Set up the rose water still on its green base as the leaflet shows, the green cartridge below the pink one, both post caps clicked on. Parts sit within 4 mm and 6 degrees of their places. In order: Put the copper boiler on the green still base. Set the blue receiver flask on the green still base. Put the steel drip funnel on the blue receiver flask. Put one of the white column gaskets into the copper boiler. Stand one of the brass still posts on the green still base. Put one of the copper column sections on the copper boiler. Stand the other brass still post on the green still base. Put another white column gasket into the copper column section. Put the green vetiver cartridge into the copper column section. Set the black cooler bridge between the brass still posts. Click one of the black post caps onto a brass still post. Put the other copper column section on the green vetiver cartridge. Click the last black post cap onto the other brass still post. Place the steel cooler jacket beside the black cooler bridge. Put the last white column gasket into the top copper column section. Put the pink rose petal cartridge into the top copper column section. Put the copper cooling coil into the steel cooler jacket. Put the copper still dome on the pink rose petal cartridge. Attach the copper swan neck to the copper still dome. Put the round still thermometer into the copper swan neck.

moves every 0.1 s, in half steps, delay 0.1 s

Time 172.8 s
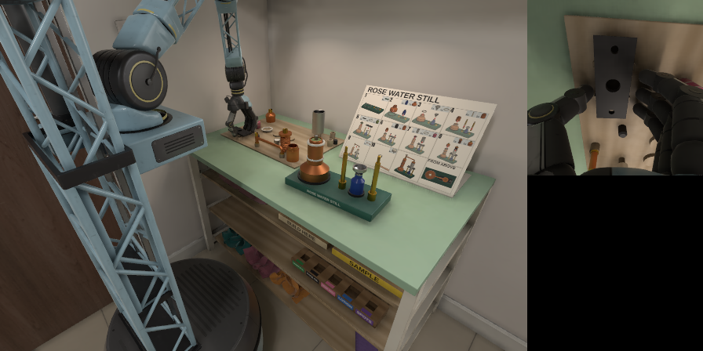C531 R468624572502600502574497567065t500455676i530543678m500543678r470543678e465457510

hold
Rt500503500i500496500m500496500r500496500
Rt500507500i500493500m500493500r500493500
Rt500510500i500490500m500490500r500490500
Rt500512500i500489500m500489500r500489500
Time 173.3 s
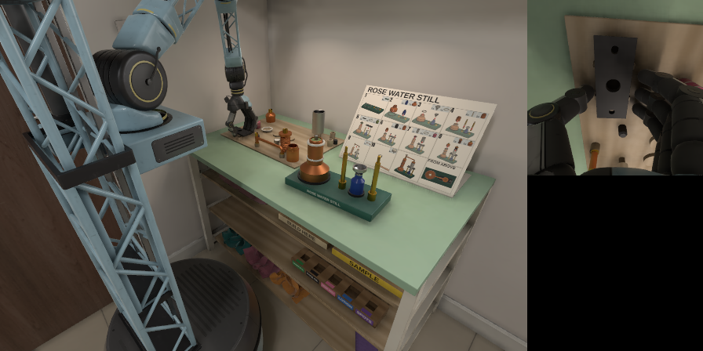C531 R468624572502600502574497567060t500456676i530540678m500540678r470540678e465456510

Rt500502500i500499500m500499500r500499500
Rt500504499i500499499m500499499r500498499
Rt500508498i500498499m500497499r500497499
Rt500510498i500495499m500495499r500495499
R501498498t500510498i500495499m500494499r500494499
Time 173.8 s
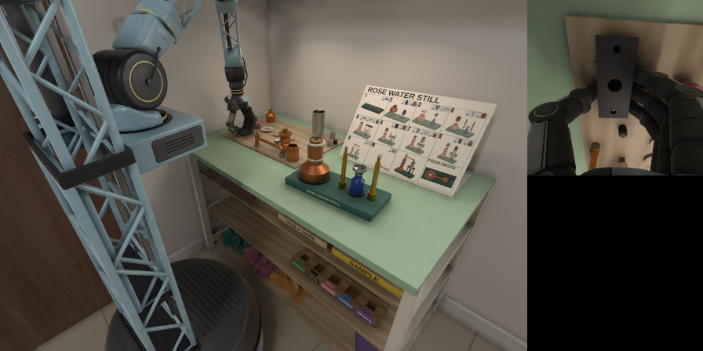C531 R468624572502600502574497567048t500462676i530534678m500534678r470534678e465456510

R501492498t500510498i500494499
R500486500
R500480500
R500474500
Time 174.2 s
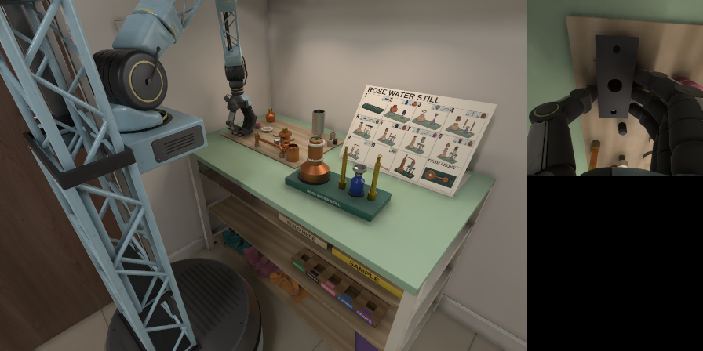C531 R468622572502600502574497567048t500463676i530534678m500534678r470534678e465455510

R500466500
R500470500
hold
R501496498
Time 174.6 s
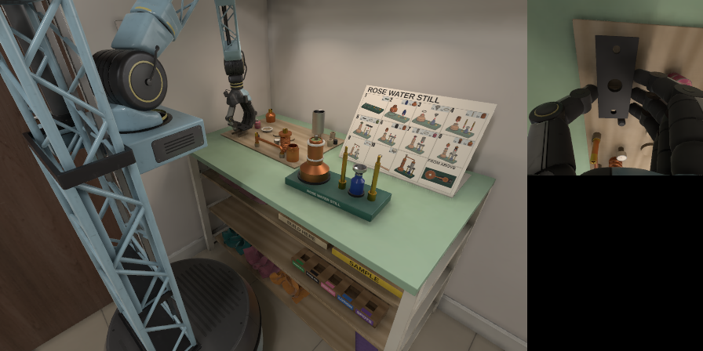C531 R468617572502600502574497567048t500463676i530533678m500534678r470534678e464452507

hold
hold
R514486480
R530472458
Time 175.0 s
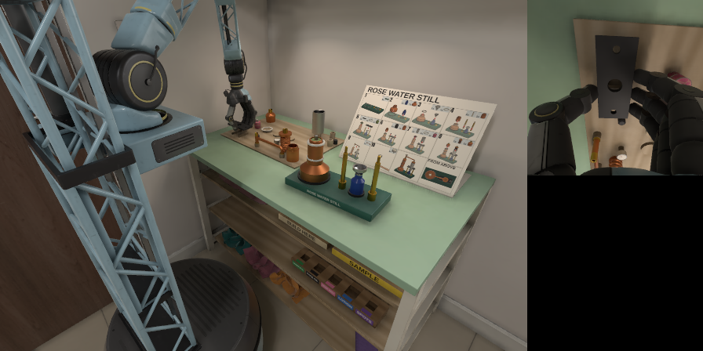C531 R468617572502600502574497567048t500463676i530533678m500534678r470534678e464451506

R546458435
R553452425e532454427
R558452419
R563452412
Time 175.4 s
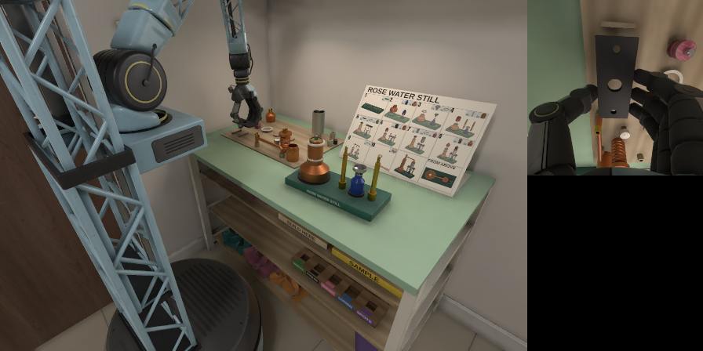C531 R477608559502600502574497567048t500463676i530533678m500534678r470534678e468444496

R565454409499498502500
R565458409
R566462407
R567464406
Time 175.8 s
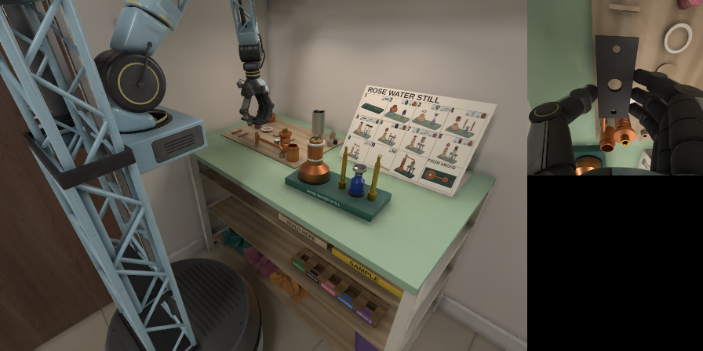C531 R490599540502600502573497568048t500463676i530533678m500534678r470534678e473435479

R567464406
R567466406500498500500e519472415
R569466407e517476414
R567468406
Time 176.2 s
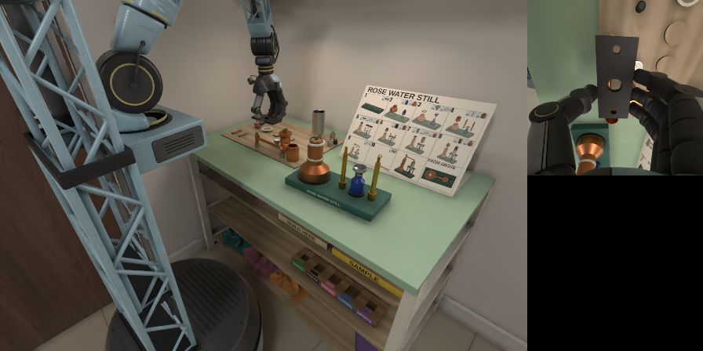C531 R504592521502600503573497569048t500463676i530533678m500534678r470534678e477428462

R567468406
R566468407499500502500
R567468406499498502500
R569468404
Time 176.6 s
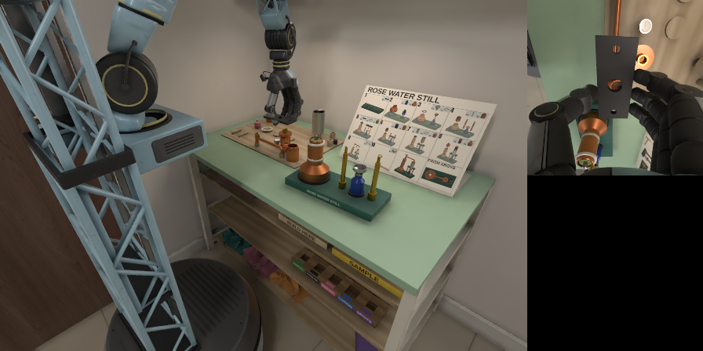C531 R517586502502600502572497569048t500463676i530533678m500534678r470534678e478424446

R567470406
R567470406
R567472406
R569474404498498499500e500496441
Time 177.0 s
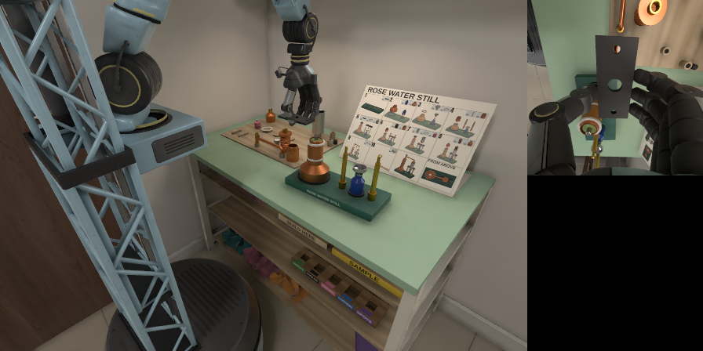C531 R531580483502600502572497569048t500463676i530533678m500534678r470534678e477421432

R568478404
R571480403
R570488402
R570494402
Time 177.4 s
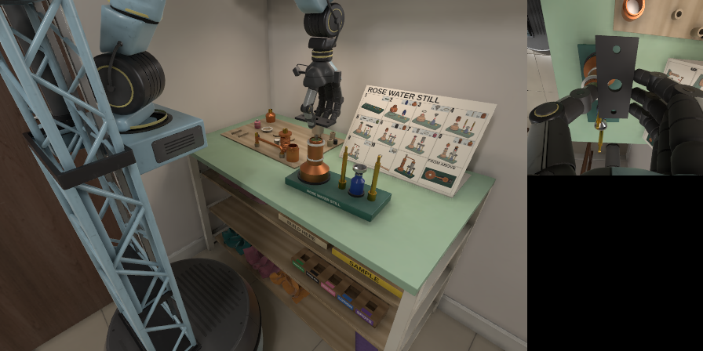C531 R545575463502600502571497570048t500463676i530533678m500534678r470534678e478421421

R570502402499498502500
R571506403
R571508403e533526447
R570510405
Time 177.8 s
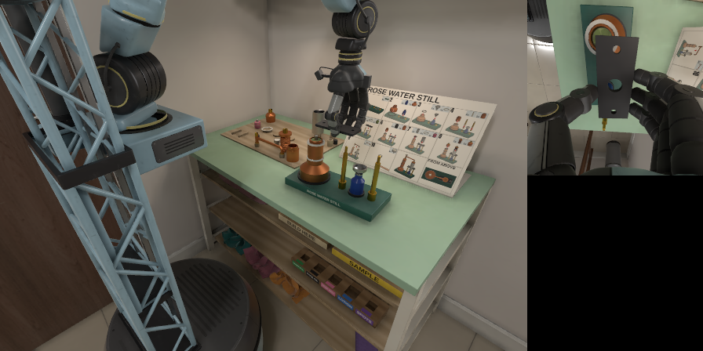C531 R559576443501600502570498571048t500463676i530533678m500534678r470534678e483424412

R565510409
R561510418500498497500
R549508432
R538506446
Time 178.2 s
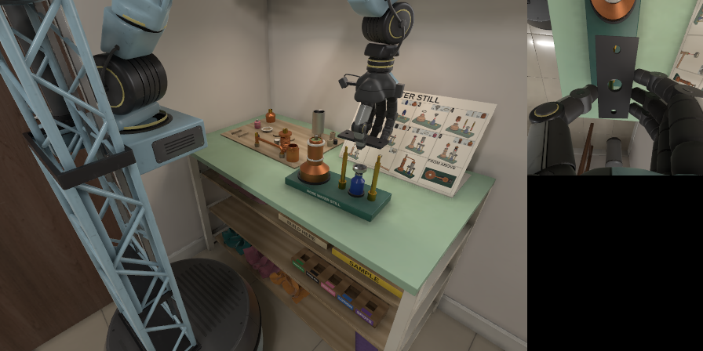C531 R572578426501600502570498571048t500463676i530533678m500534678r470534678e489430402

R521502471
R510500490
hold
R499500502
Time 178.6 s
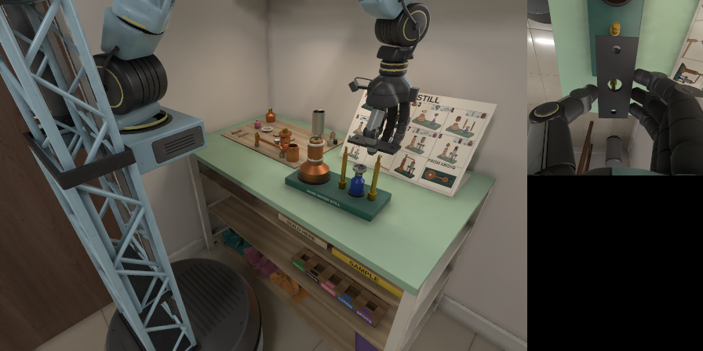C531 R576578420502600502570498571048t500463676i530533678m500534678r470534678e491432398

hold
hold
hold
R499500502
hold
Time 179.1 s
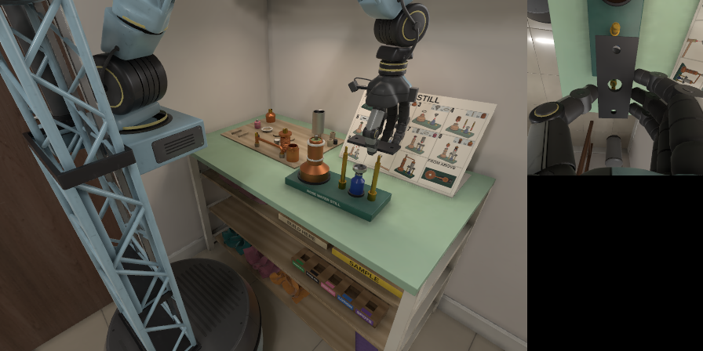C531 R576578420502600501570498571048t500463676i530533678m500534678r470534678e491432399

hold
hold
R489506509
R480512518
R475516521
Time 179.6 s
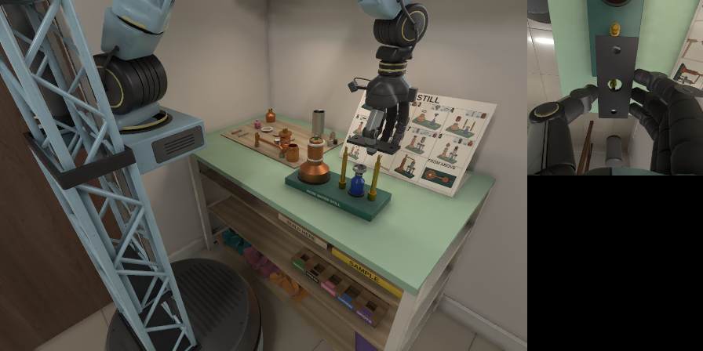C531 R576579421502600501570498571048t500463676i530533678m500534678r470534678e491432399

R480516518
R486516512
R493514507
R496512502
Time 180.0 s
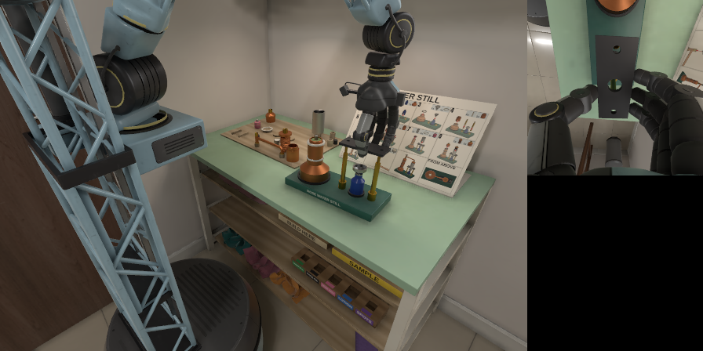C531 R572582424502600501570498572048t500463676i530533678m500534678r470534678e492431401

R500512500
R500512500
R500512500
hold
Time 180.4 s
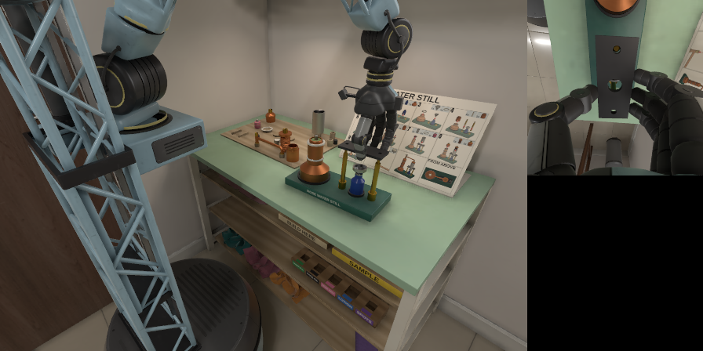C531 R571585425502600501570498571048t500463676i530533678m500534678r470534678e493433401

R500502500
hold
hold
R500510500
R498522499498500499500
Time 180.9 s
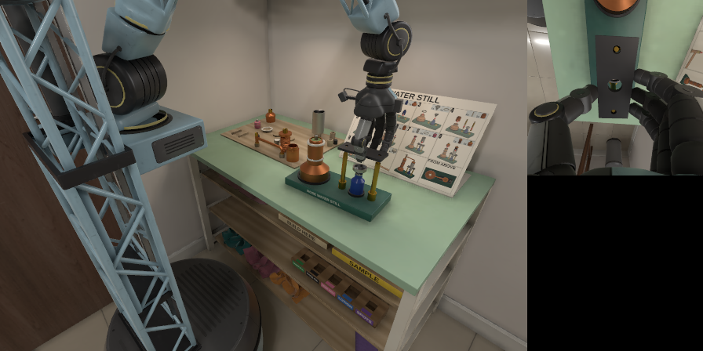C531 R571586425502600501570498571048t500463676i530533678m500534678r470534678e494433401

R498526499
R500518500e512510497
R500508500
R500504500
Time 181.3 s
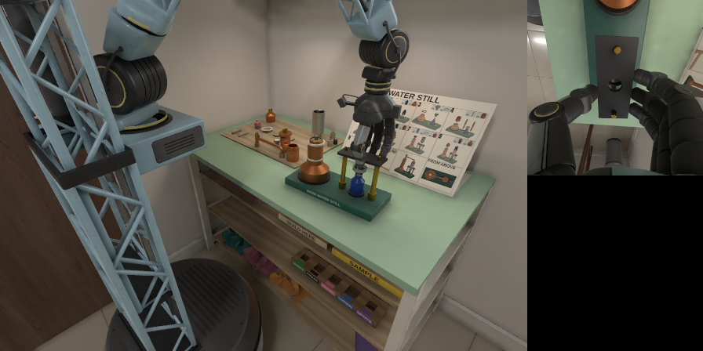C531 R571590425502600501570498572048t500463676i530533678m500534678r470534678e496435401

hold
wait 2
R500500500t500505499i500498500m500497500r500497500
R500498500t500499500i500499500m500499500r500499500
Ri500501500m500501500r500501500
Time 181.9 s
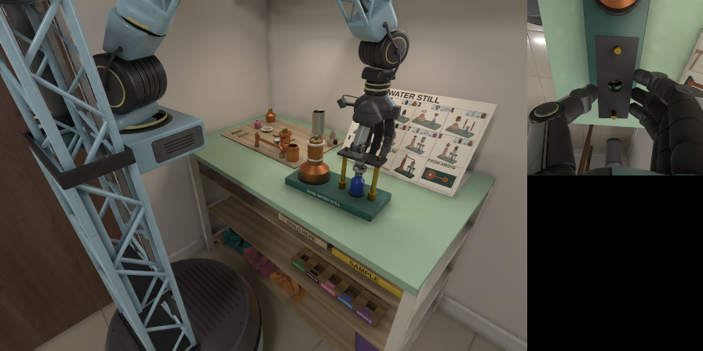C531 R571590425502600501570498571048t500463676i530534678m500534678r470534678e496435401

R498498499t500499500
R498494499i500502500m500502500r500502500
R500488500t500499500
R500482500t500495500i500505500m500505500r500505500
R500476500t500492500i500508500m500508500r500508500
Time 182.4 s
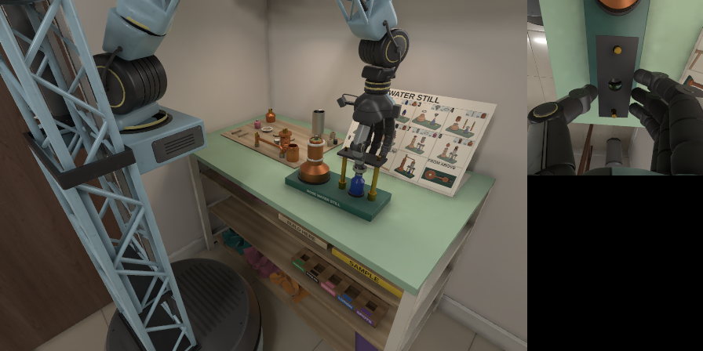C531 R571589425502600501570498572051t500461676i530535678m500536678r470536678e495434401

R500468500t500494500
R502462501
R499472502
hold
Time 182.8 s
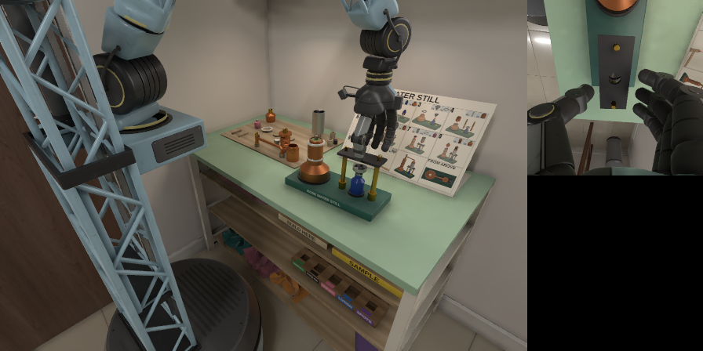C531 R571583425503600501570498571065t500455676i530543678m500543678r470543678e492431401

R500500500
hold
hold
Rt500497501i500505501m500503501r500505501
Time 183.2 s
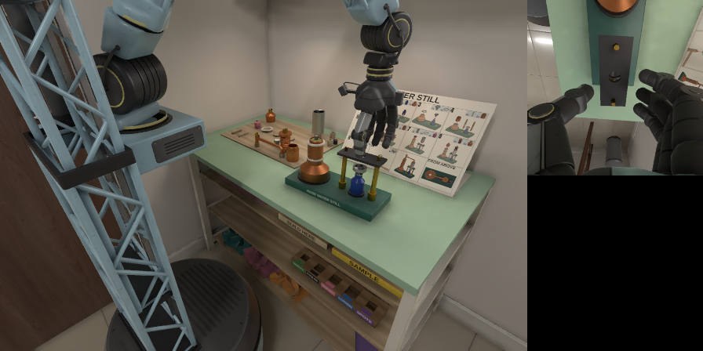C531 R571582425502600501570498571065t500455676i530543678m500543678r470543678e491431401

Rt500486504i500519502m500514503r500519501
Rt500469504i500555495m500529503r500554495
Rt500458500i500562488m500535501r500562488
Rt500465497i500557479m500534497r500558479
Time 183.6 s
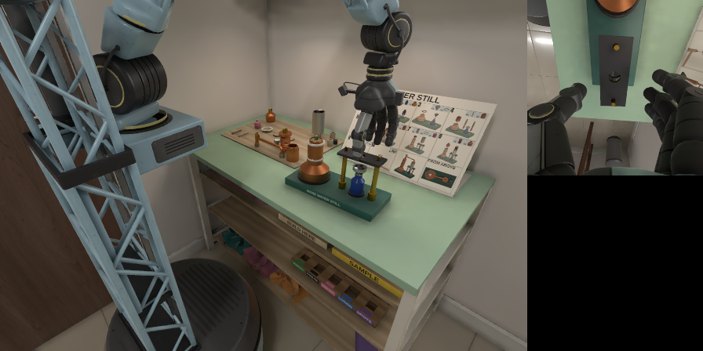C531 R571582425502600501570498571104t500436680i530577680m500563682r470577679e491431401

Ri500528486r500533482
Rt500491497i500514490r500517488
Ri500509493r500507494
Rt500498499
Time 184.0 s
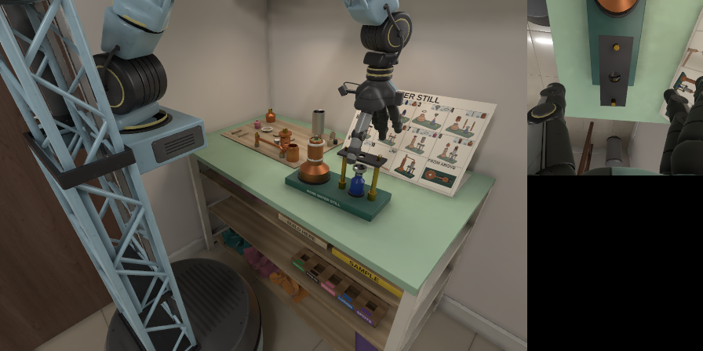C531 R571582425502600501570498571152t500409677i530619662m500590679r470622659e491431401

R492496511t500502499m500497499
R478490534t500506499m500493499r500501499
R464482558500504500500t500509500m500491500
R452478574502510501500t500510500m500490500
